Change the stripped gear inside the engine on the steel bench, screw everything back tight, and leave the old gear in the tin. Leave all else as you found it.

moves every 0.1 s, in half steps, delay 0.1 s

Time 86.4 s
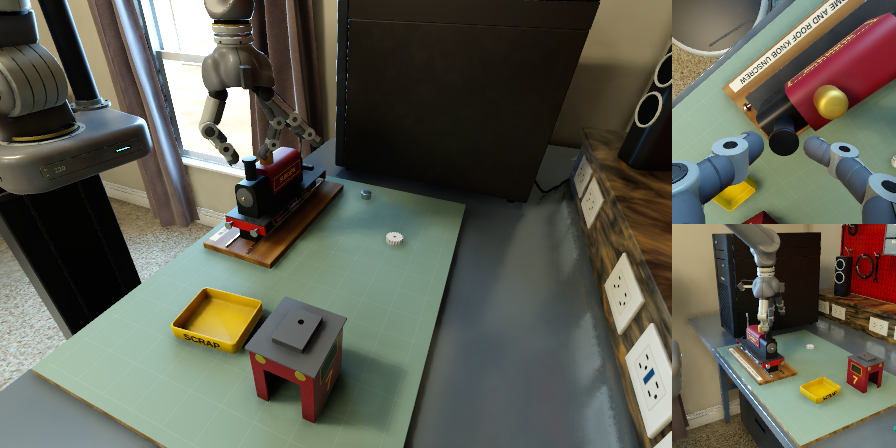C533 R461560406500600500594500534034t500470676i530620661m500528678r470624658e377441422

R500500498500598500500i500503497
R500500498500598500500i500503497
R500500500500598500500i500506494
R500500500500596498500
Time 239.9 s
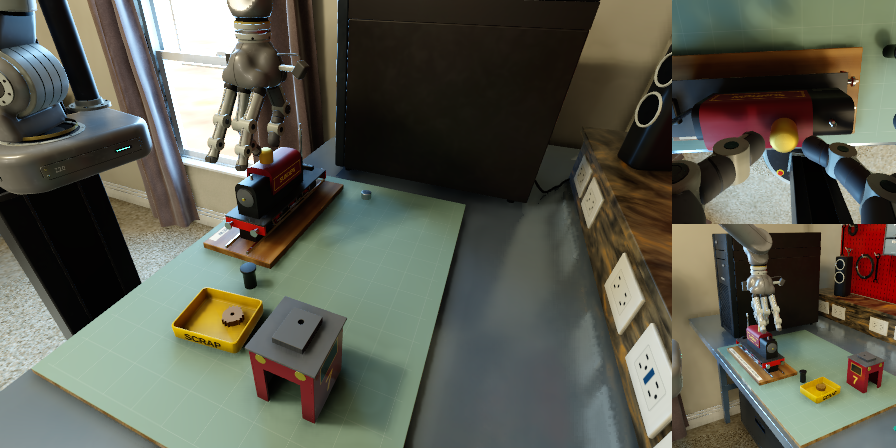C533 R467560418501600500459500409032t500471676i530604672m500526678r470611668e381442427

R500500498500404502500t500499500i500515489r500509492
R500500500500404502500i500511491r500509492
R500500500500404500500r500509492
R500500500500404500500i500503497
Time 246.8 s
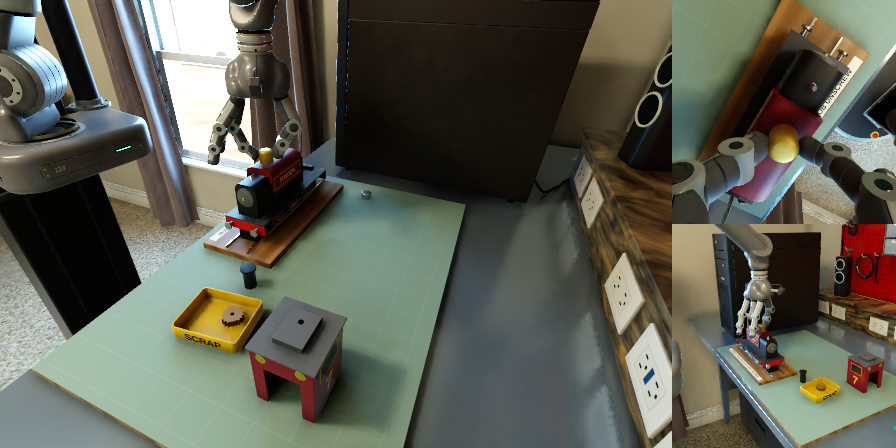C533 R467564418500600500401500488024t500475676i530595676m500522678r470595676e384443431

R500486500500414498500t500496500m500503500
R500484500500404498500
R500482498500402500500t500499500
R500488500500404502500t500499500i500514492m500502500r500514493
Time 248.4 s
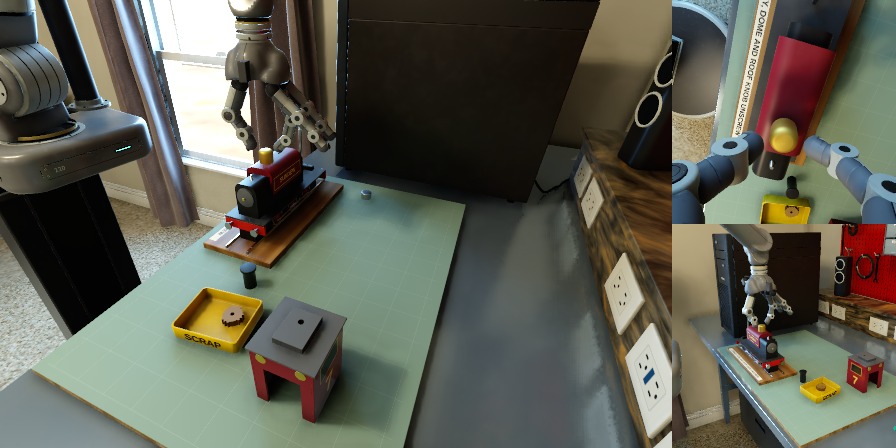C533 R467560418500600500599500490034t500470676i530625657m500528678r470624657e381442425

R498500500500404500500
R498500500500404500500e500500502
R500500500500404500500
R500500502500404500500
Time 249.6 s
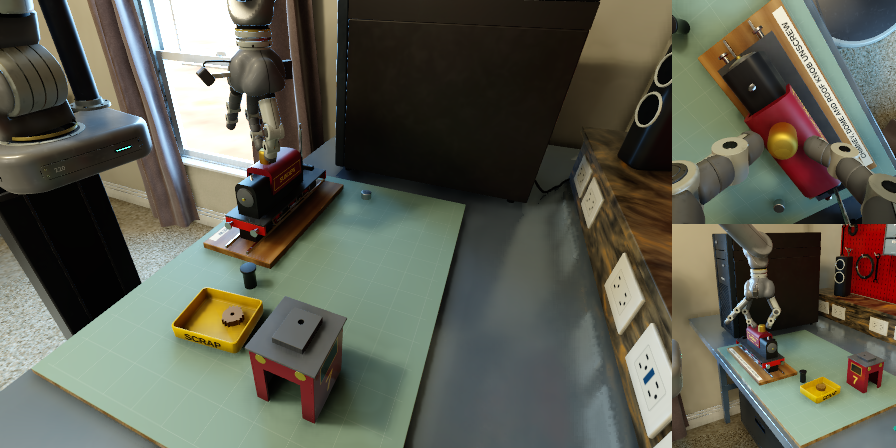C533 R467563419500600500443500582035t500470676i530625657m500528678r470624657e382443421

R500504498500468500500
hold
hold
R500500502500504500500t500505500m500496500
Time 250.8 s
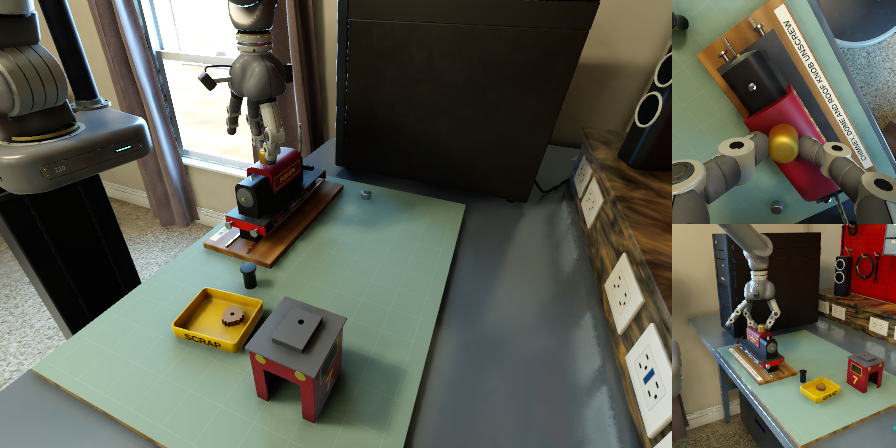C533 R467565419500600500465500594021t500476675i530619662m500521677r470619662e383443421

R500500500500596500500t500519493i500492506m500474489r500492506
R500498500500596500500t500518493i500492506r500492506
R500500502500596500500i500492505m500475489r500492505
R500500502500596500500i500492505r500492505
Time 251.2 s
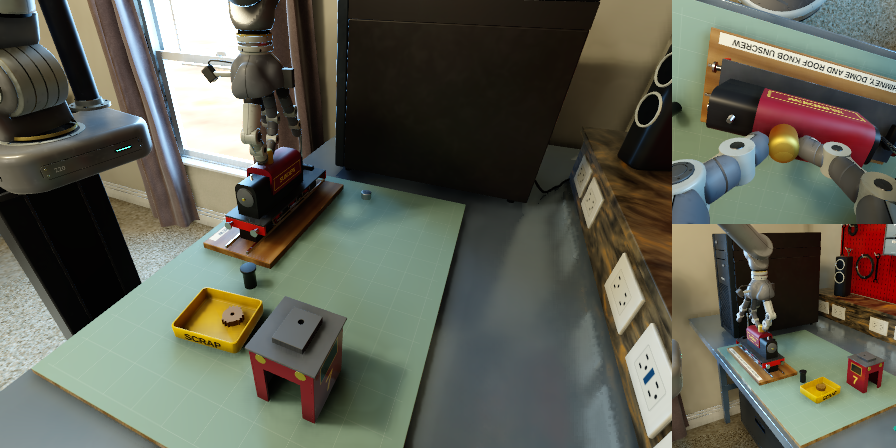C533 R467565418500600500538500592021t500476675i530610669m500520677r470609669e383443423

R500500500500596500500t500517494m500475490
R500500500500596500500i500494503r500494503
R500500502500596500500
R500500500500596500500i500495503r500495502
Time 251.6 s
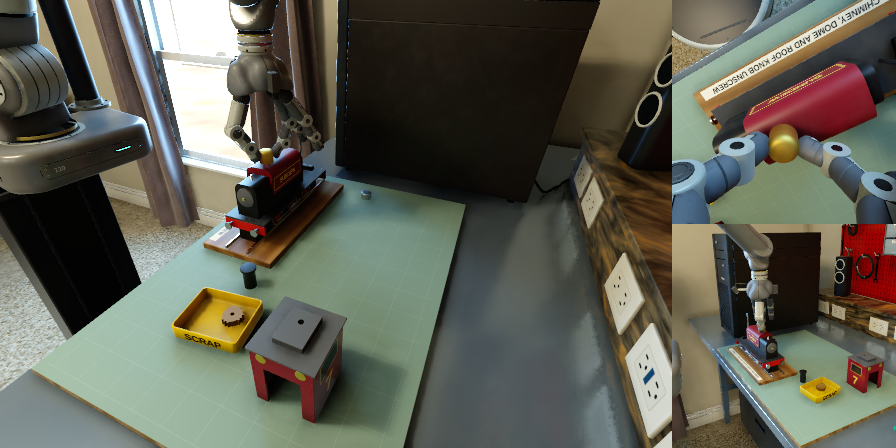C533 R467565418500600500587500550021t500476675i530603673m500521677r470602673e383443424

R500500500500596500500i500495502m500476490r500495502
R500500502500596500500
R500500502500596500500r500496502
R500500500500596500500i500497501
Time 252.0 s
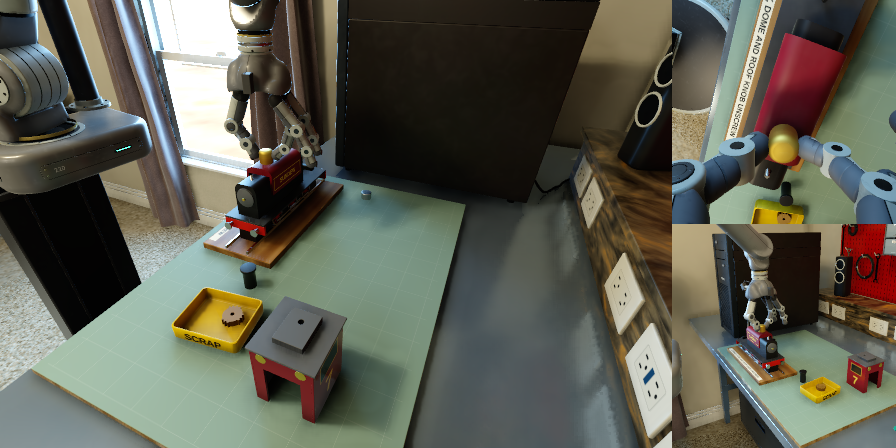C533 R467565418500600500597500478021t500476675i530597675m500521677r470597675e384443426

R500500500500596500500
R500500502500596500500
R500500502500596498500
R500500500500596498500
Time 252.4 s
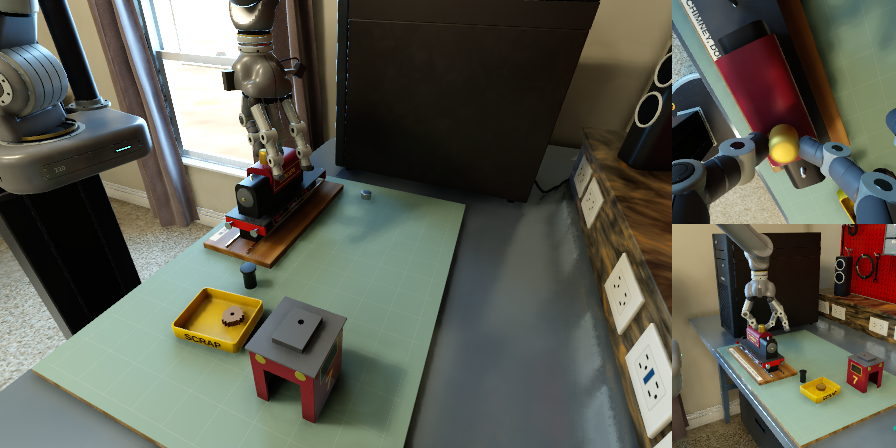C533 R467565418500600500556500417021t500476675i530595676m500521677r470595676e384443427

R500500500500596500500
R500500500500596500500t500516494m500477490
R500500500500596500500m500477491e500500516
R500500500500596500500
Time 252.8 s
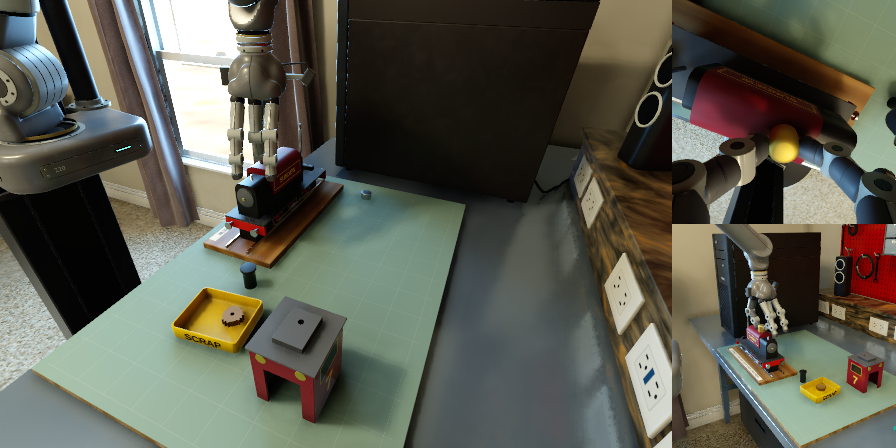C533 R467565418500600500485500401021t500476675i530595676m500521677r470595676e384443429

R500500500500596500500
R500500500500596500500
R500500500500594500500
R500500500500596500500
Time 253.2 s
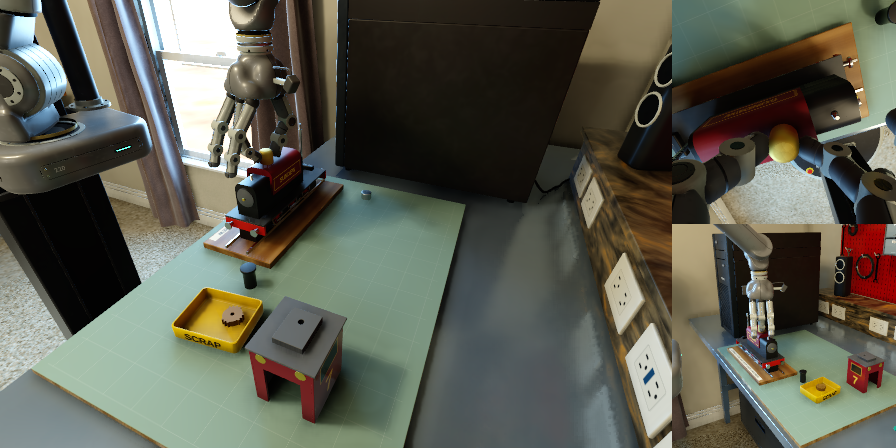C533 R467565418500600500422500438021t500476675i530595676m500521677r470595676e384443432

R498500500500598500500
R498500500500584498500
R498500500500546498500
R498500500500512500500
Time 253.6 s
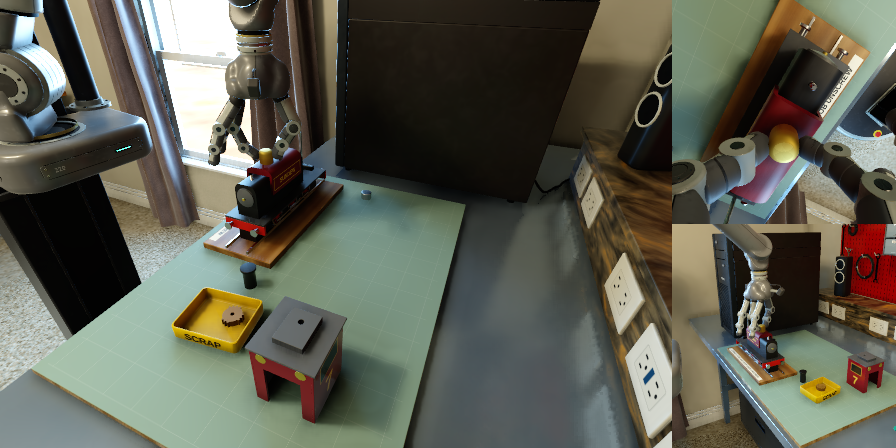C533 R467565418501600500400501498021t500476675i530595676m500521677r470595676e384443434

hold
hold
R498500500500496500500t500509497m500486495
R500500500500492500500t500502499m500498499
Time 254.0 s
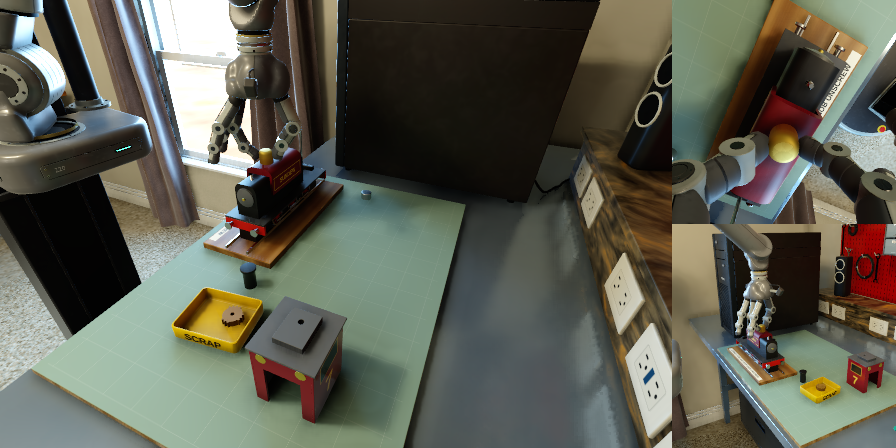C533 R467565418500600500400500500021t500476675i530594676m500521677r470595676e384443434

R500498500500480500500t500499500m500501500
R500496500500462500500t500498500m500502500
R500492500500434500500t500497500m500503500
R500488500500410500500t500497500m500503500
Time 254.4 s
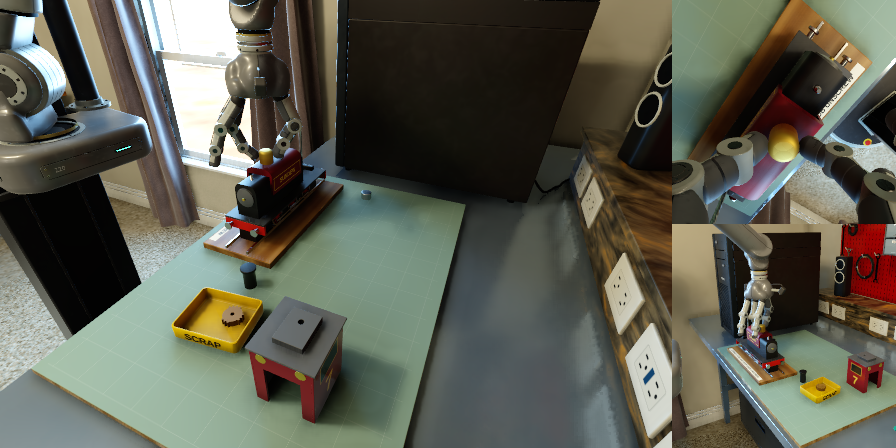C533 R467564418500600500403500477026t500474676i530595676m500523678r470595676e384443433

R500484498500404500500t500497500
R500482498500404500500i500514493m500503500r500515492
R500486500502404500500i500517491r500517491
R500494500500402500500t500499500i500517490r500520487
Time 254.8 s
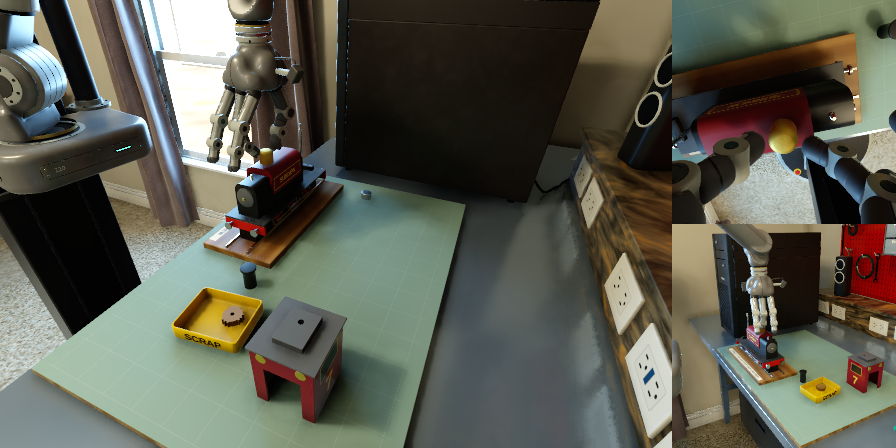C533 R467561418500600500444500417032t500471676i530601673m500526678r470602673e382442431

R500500500500402500500i500516489r500515489
R500500500500402500500i500513490r500513490
R500500500500402500500t500499500i500510492
R500500500500402500500i500506495r500505496
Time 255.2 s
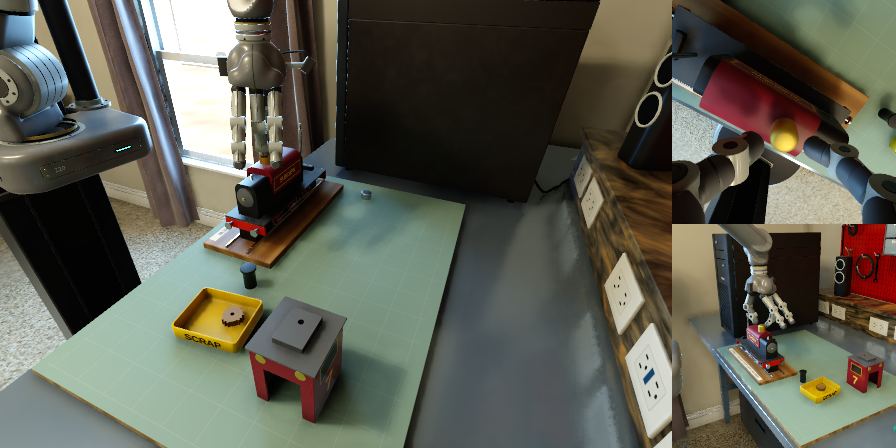C533 R467560418500600500517500401034t500470676i530620661m500527678r470621660e381442429

R500500500500402500500
R500500500500400500500
R500500500500400500500
R500500500500402500500
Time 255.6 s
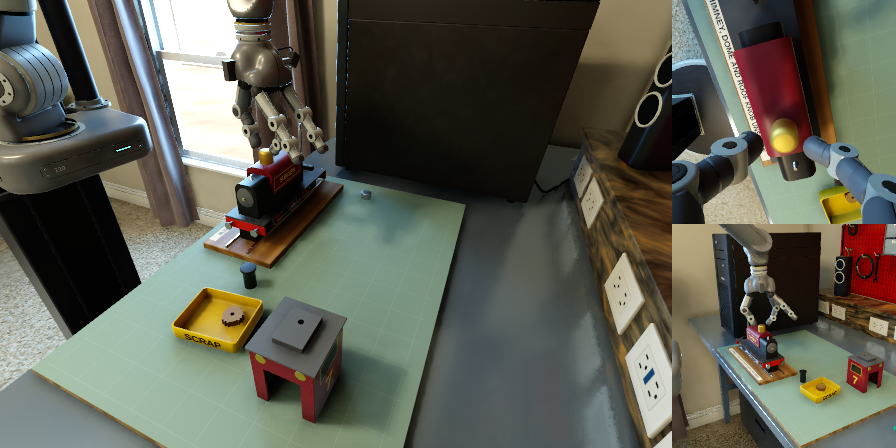C533 R467561418500600500581500441035t500470676i530625657m500527678r470624657e381442428

R500500500500402500500
R500500500500402500500
R500500500500402500500
R500500500500402500500
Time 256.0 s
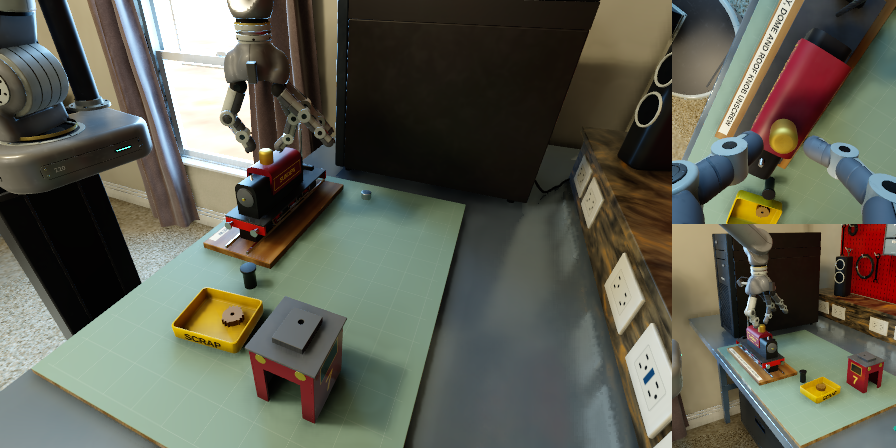C533 R467561419501600500597499523035t500470676i530625657m500527678r470624657e381442426

R500500500500402500500
R498500500498402500500
R498500500498400500500
R500500500500400500500
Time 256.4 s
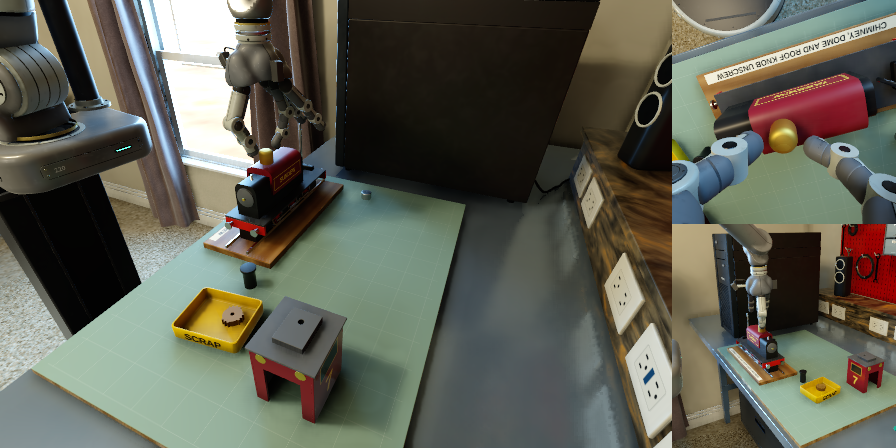C533 R467561419501600500562500579035t500470676i530625657m500527678r470624657e381442425

R500500498500404502500
R500500500500406500500
R500504502500404500500
R498510500500404500500e506502500
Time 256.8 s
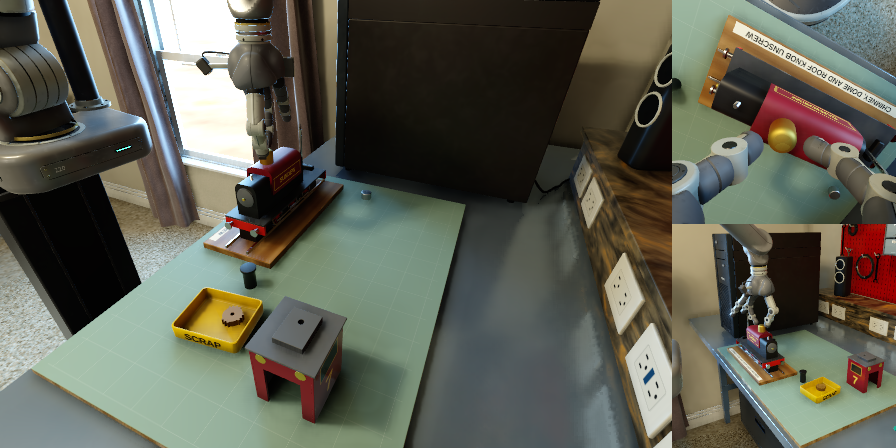C533 R467561419500600500491500600035t500470676i530625657m500527678r470624657e381442423

R500516498500402500500
R500516500500400500500
R500514500500414500500
R500506498500454500500
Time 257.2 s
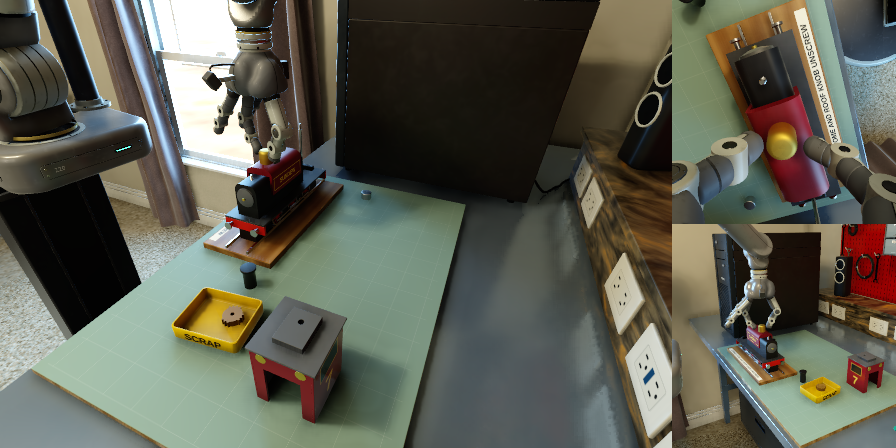C533 R467564419500600500425500566035t500470676i530625657m500527678r470624657e382443422

R500502498500486500500
hold
hold
R500500500500504500500t500505500m500496500
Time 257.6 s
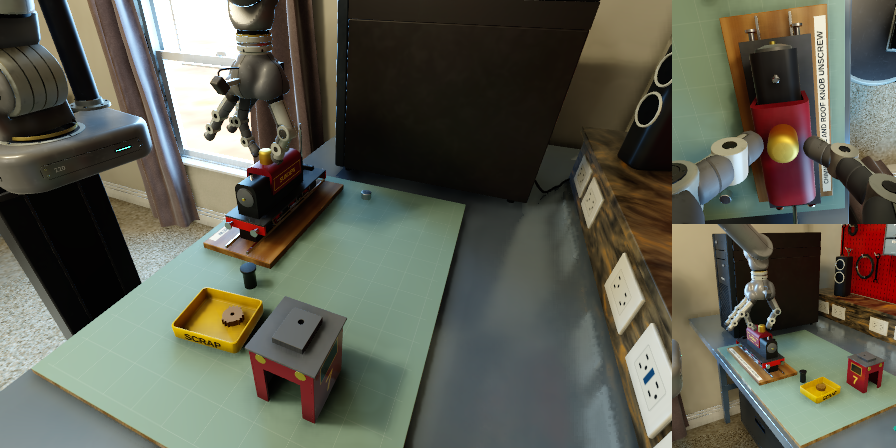C533 R467565418500600500417500556035t500470676i530625657m500527678r470624657e383443421

R500500502500506500500
R500500502500506500500
R500500500500508500500t500504500m500496500
R498500498500518500500t500502500m500498500
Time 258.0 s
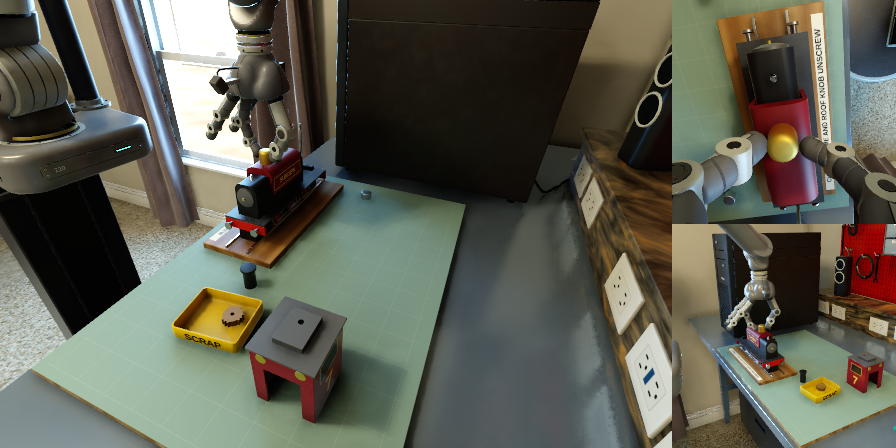C533 R467565419500600500419500559027t500473676i530625657m500524678r470624657e383443421

R498500500500534500500t500509497i500496504m500487496r500496503
R498500500500562500500t500518493i500493506m500474489r500493506
R500500500500586500500t500523490i500493506m500468485r500492506
R500500500500596500500t500521491i500492506m500471486r500492506
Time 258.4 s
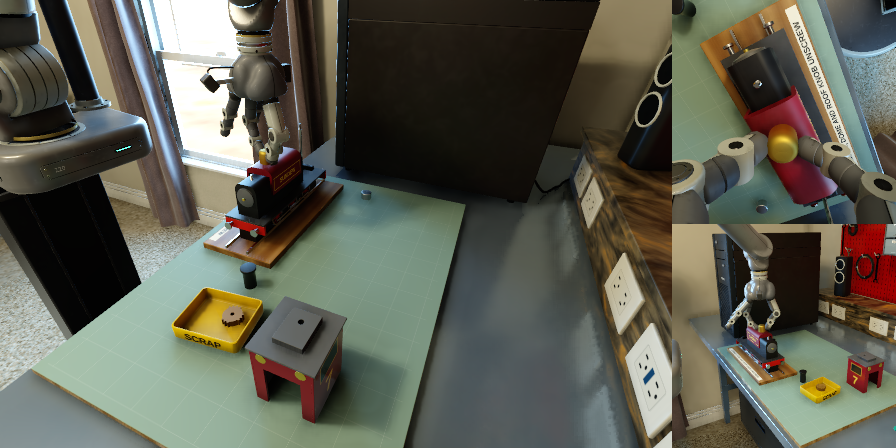C533 R467565419500600500446500584022t500475675i530620661m500520677r470620661e383443422

R500498500500600500500t500522492i500492506m500471487r500492506
R500498500500600500500t500521492i500492506m500472487r500492505
R500498500500598500500i500492505r500492505
R498498500500598500500t500520493i500492505m500473488r500492505
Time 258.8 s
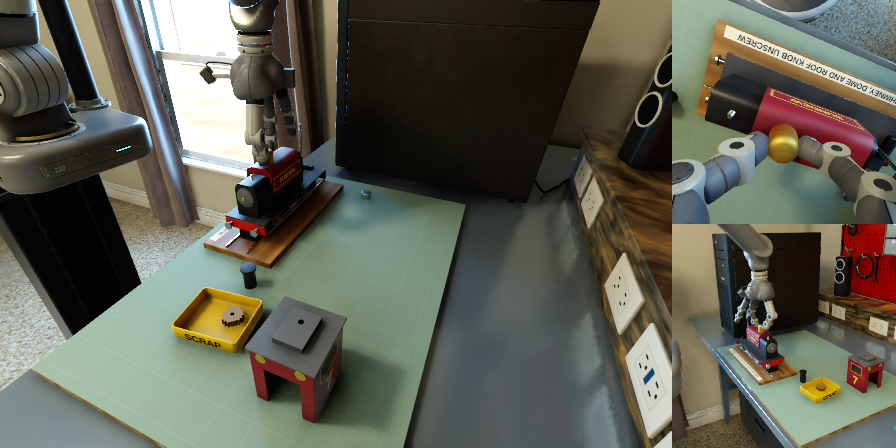C533 R467565419500600500529500596021t500476675i530610669m500520677r470608669e383443424

R498498500500598500500t500519493i500493505r500492505
R498498500500598500500i500492504m500474489r500492505
R498500500500598500500t500518493i500496502r500492504
R500500500500598500500i500500499m500475489
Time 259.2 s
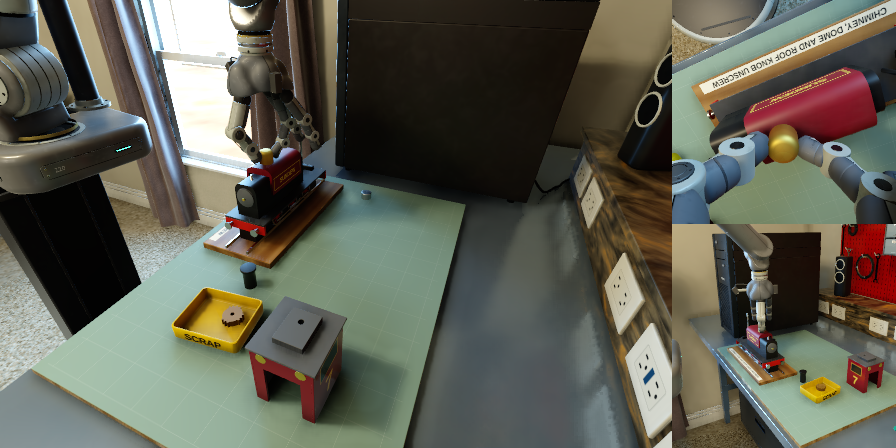C533 R467565418500600500582500557021t500476675i530601674m500520677r470601674e383443425

R500498500500598500500t500517494i500497501m500476490
R498500500500598500500r500497501
R498500502500598500500i500494503
R500500500500598500500i500495502
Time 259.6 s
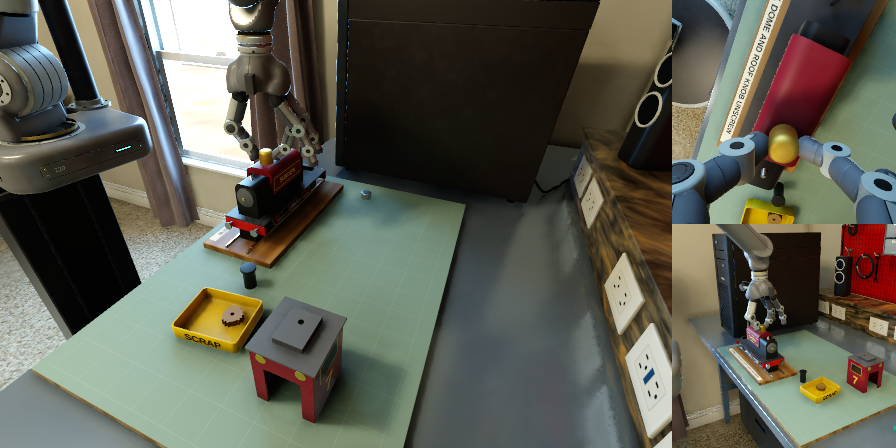C533 R467565418500600500597500475021t500476675i530598675m500521677r470595676e384443427

R500500500500598500500m500477491
R500500502500596500500
R500500500500598500500
R500500500500598500500e500500516
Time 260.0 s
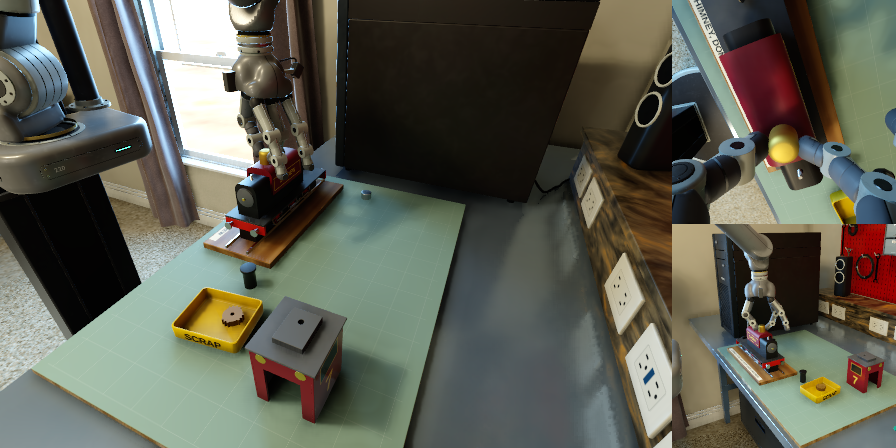C533 R467565418500600500561500421021t500476675i530594676m500521677r470594676e384443428

R500500500500598500500t500515494m500478491
R500500500500598500500
R500500500500598500500t500515495
R498500500500598500500
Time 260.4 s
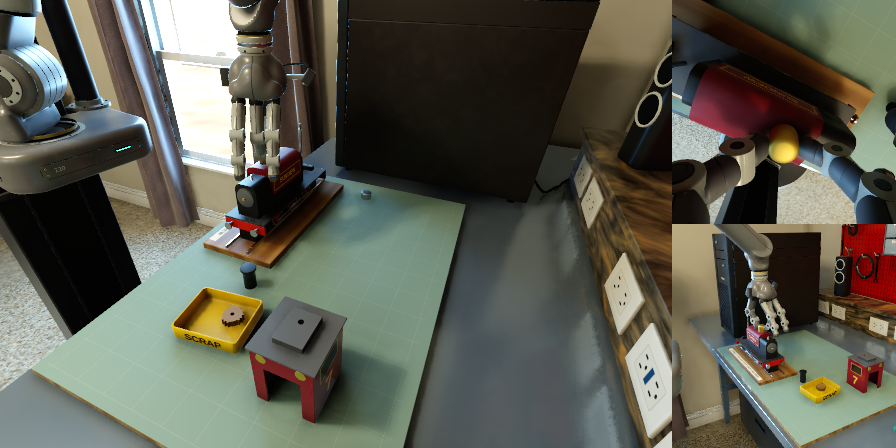C533 R467565418500600500490500401021t500476675i530594676m500521677r470594676e384443431

R500500500500598500500
R500500500500598500500
R500500500500598498500m500479492
R500500500500598498500
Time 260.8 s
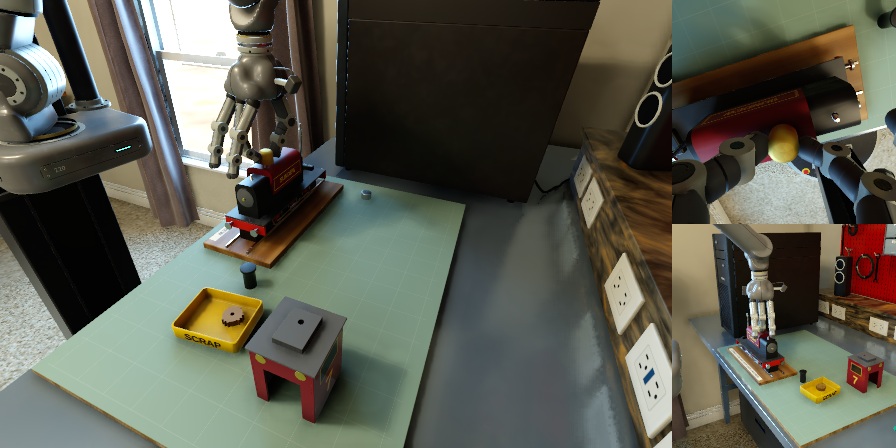C533 R467565418500600500424500435021t500476676i530594676m500521677r470594676e384443433

R498500500500598500500
R500500502500600500500t500514495m500480492
R500500500500590500500
R500500496500554500500m500481493
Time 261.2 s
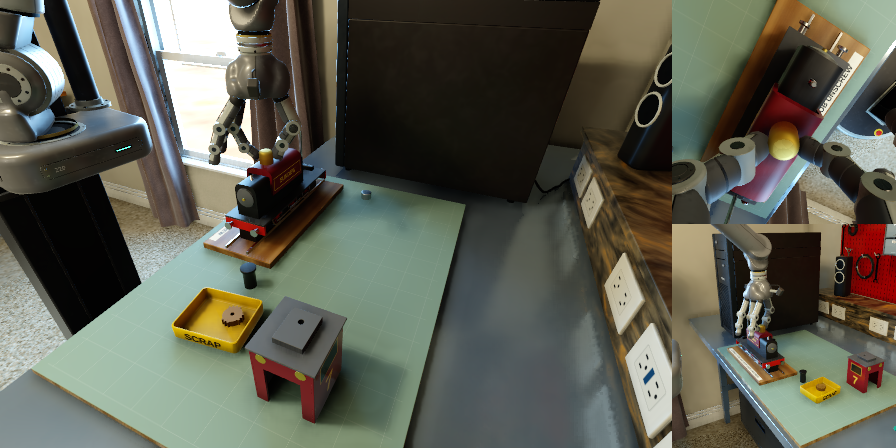C533 R467565419500600500400500504021t500476676i530594676m500520677r470594676e384443435

R498500492t500513495
Rm500482493
hold
Rt500509497m500488496
Rt500503499m500496499
Rt500499500m500501500
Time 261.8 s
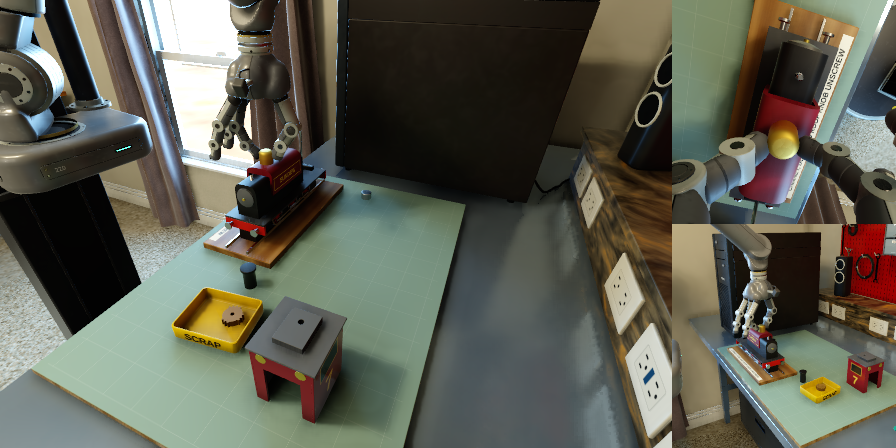C533 R467565419500600500402500519021t500476676i530594676m500520677r470594676e384444436

Rt500498500m500502500
Rt500497500m500503500
Rt500496500m500504500
hold
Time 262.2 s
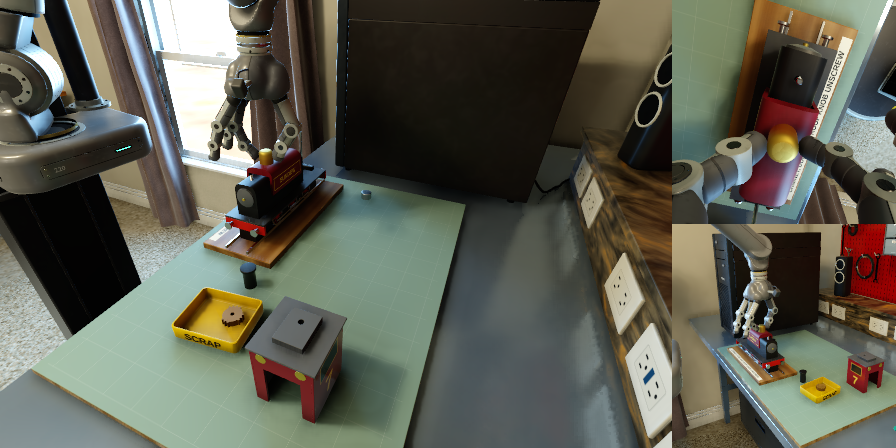C533 R467565418500600500402500519027t500473676i530594676m500523677r470594676e384444436

Ri500504498r500504498
R500498500i500515492m500502500r500515492
R500490500i500520489r500517491
R500480500i500520488m500502501r500516490
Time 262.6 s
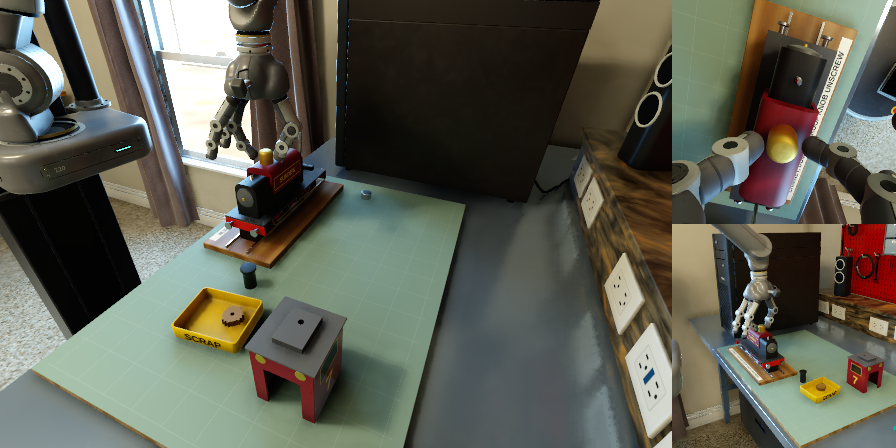C533 R467565418500600500402500519033t500470676i530603672m500526677r470603672e384444436

R500470500i500516489r500515490
R500464496500492500500i500511492r500513491
R500460478500466500500i500506494r500509493
R498466462500438500500i500503497r500504496
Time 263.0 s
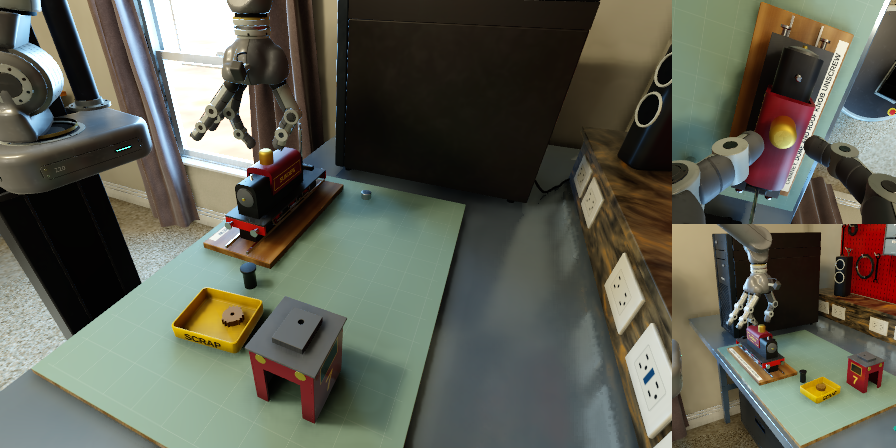C533 R467556417500600500400500507035t500470676i530622659m500528678r470622660e380442434

R498488454500424500500i500504497r500503497
R499510452500418500500i500503497r500504496
R499520452500418502500i500503497
R497520450500418500500
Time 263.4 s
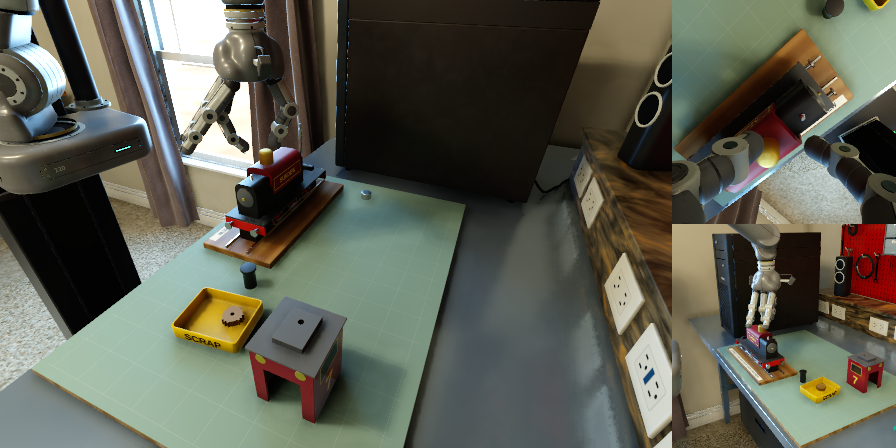C533 R466556408500600500411500455035t500470676i530623658m500528678r470621660e380442431

R497522450500418500500
R495522450500418500500
R497524450500416500500
R497524450500414500500
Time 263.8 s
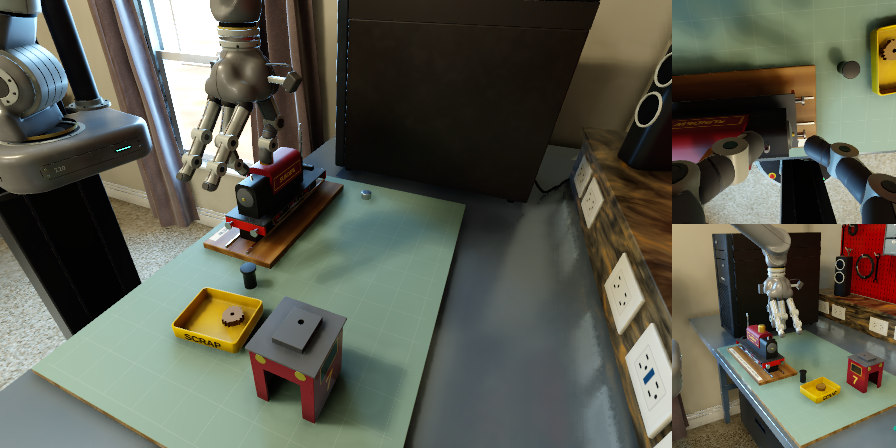C533 R465561396500600500455500411035t500470676i530624657m500528678r470621660e385443428

R497524450500414498500
R497526450500416498500
R495528450498416500500
R497528448498414500500
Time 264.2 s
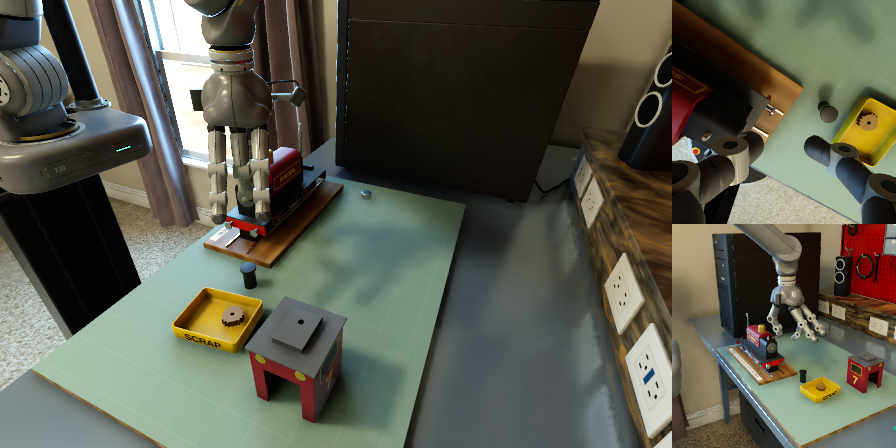C533 R465567385500600500520500402035t500470676i530624657m500528678r470621660e389445423

R497532448500414500500e524514474
R497534446500412500500e524514472
R497546452500418500500
R498562460500432498500
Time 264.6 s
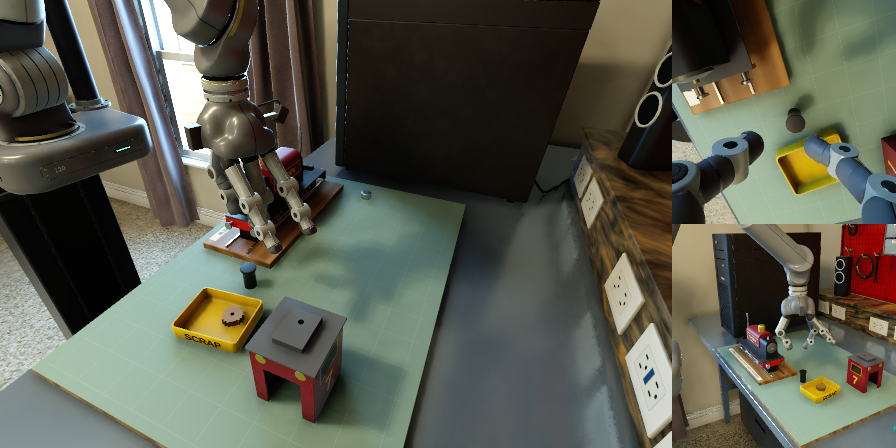C533 R464576372500600500581500441035t500470676i530624657m500528678r470621660e396449414

R498562474500456498500
R498546488498482500500
R500524498498496500500
R500508502
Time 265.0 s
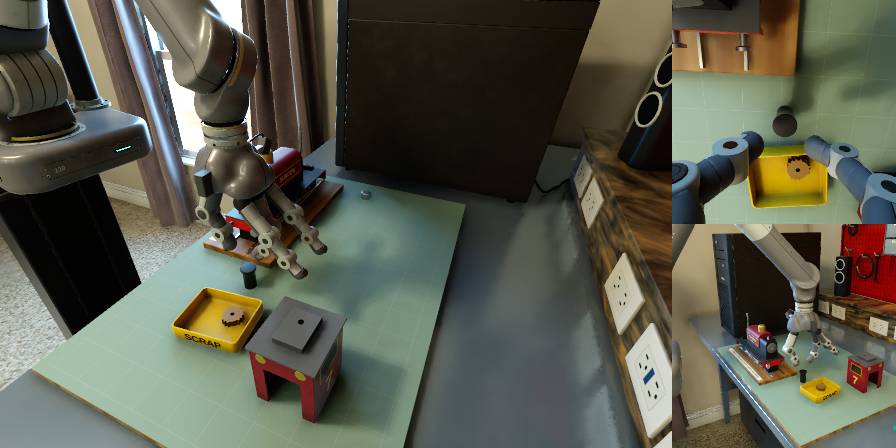C533 R464586369500600500591500459035t500470676i530624657m500528678r470621660e400453409

hold
hold
R500516500
R502532500
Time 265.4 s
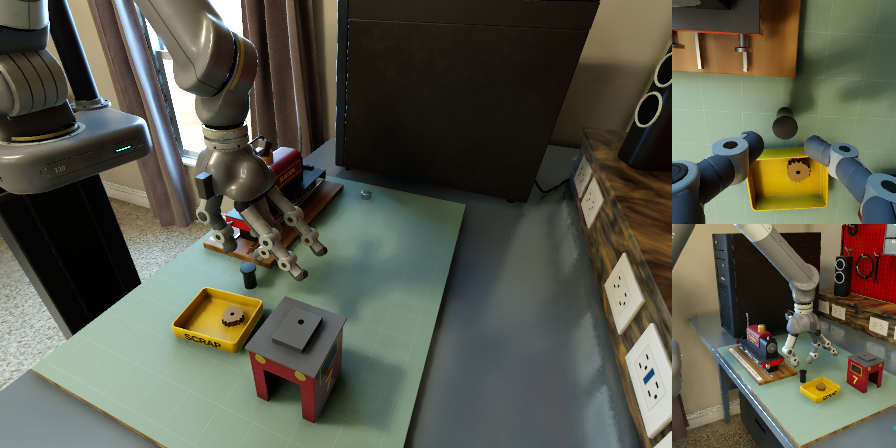C533 R464587369500600500591500459035t500470676i530624657m500528678r470621660e401453409

R502534498
R500528498
R498522500
R500520502
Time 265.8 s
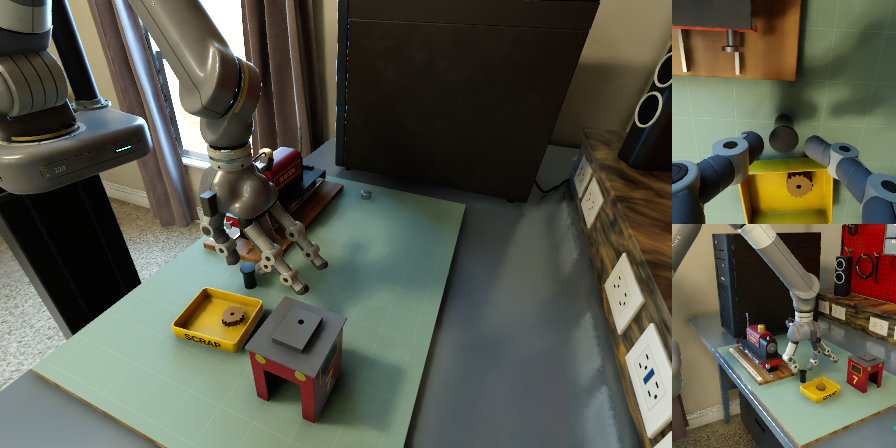C533 R464594369500600500591500459035t500470676i530624657m500528678r470621660e405456407

hold
R500502500
hold
hold
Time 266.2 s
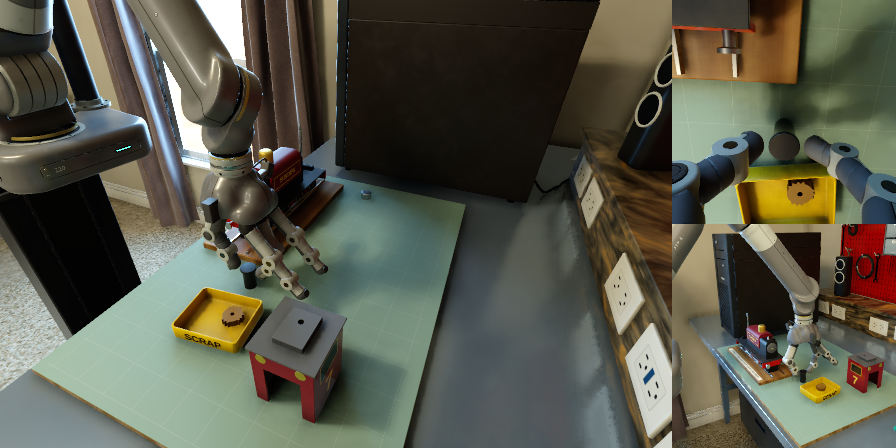C533 R464596369500600500591500459035t500470676i530624657m500528678r470621660e406457407

Rt500504500m500495500r500504497
Rt500505500m500494500
R500500500t500505500
Rt500503499m500495498
R500498500t500509497i500495504m500486495r500496503
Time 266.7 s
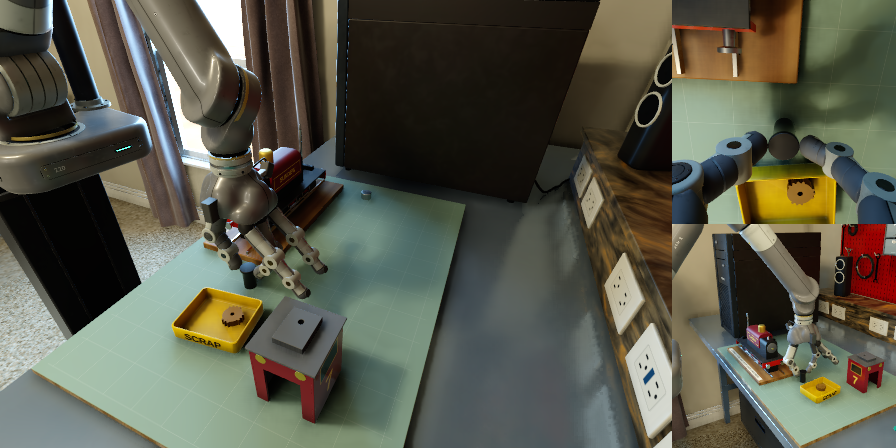C533 R464596369500600500591500459026t500474676i530624657m500523679r470624658e406457407

R500488500t500513496i500493506m500480493r500493506
R500474500500498500500i500492506m500482494r500493506
R500456506500488500500i500492506r500492506
R498440514500472500500t500510497i500492506m500485495r500492506
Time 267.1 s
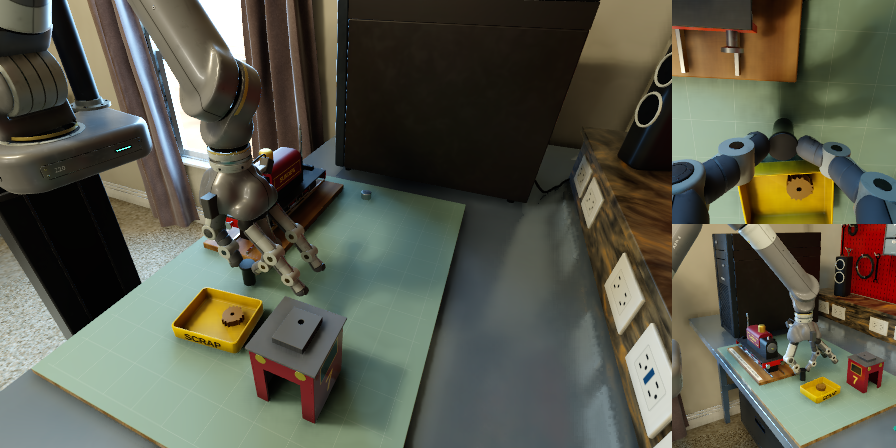C533 R464594369500600500591500460022t500476675i530618662m500521678r470619662e404456407

R496422530500440500500t500508497i500492505m500487495r500492506
R496412544500412500500t500507498i500492505m500488496r500492505
R495412550500398500500t500506498i500492505m500490496r500492505
R495418552500396502500t500505498i500492505m500491497r500493504
